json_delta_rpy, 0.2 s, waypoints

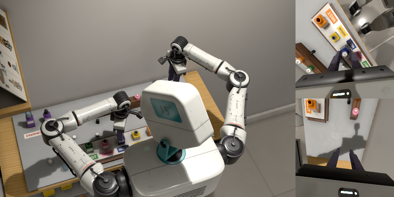R 569 -249 159, 0 0 -100, 100 0 0, 40. L 400 70 101, 0 0 -100, -88 47 0, 36. Base. Camera -544 404 1728, 54 -26 -80, -35 -94 7

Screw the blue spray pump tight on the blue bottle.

{"right": {"position": {"x": 0.0, "y": 0.3, "z": -0.4}, "rotation": {"roll": 0.7, "pitch": -0.1, "yaw": 0.0}}, "left": {"position": {"x": -0.3, "y": 0.5, "z": -0.1}, "rotation": {"roll": 0.0, "pitch": 0.0, "yaw": 25.0}, "grip": 0.29}, "base": {"forward": 0.1, "left": -0.1, "turn_left": 0.0}}
